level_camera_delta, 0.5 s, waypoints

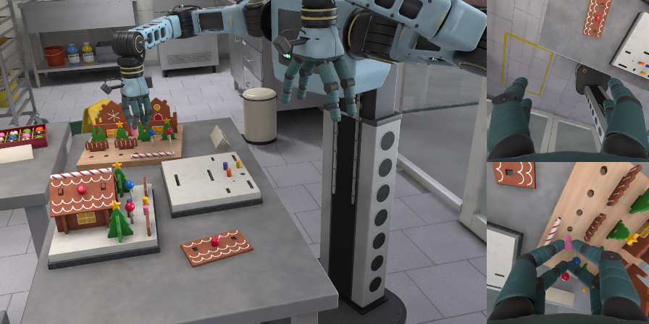R -317 451 1301, 0 100 0, -58 0 81, 7, tips 19 -11 130, 19 12 131, -19 5 130, -19 -6 130. L 120 262 824, 0 100 0, -56 0 83, 112, tips 19 66 131, 19 -66 131, -19 -66 131, -19 66 131. Base. Camera 563, -2 41 91, 100 4 0

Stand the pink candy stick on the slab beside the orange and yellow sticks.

R561384462500504500493t500508497i500487494m500488494r500512494 L500500500500500500500 B500500500
